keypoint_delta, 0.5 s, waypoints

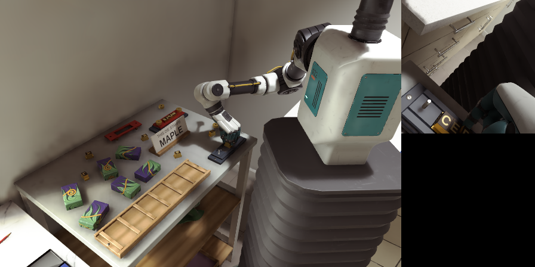R 142 755 1018, 0 100 0, 89 0 -46, 7, tips 15 31 124, 16 62 125, 6 45 63, -10 43 56, -22 42 51. Base. Camera 1654, 2 58 82, 100 -4 0

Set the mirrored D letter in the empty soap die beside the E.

R501505501506500496493500503t502516495i502486495m500500500r500500500l501499501 B500500500
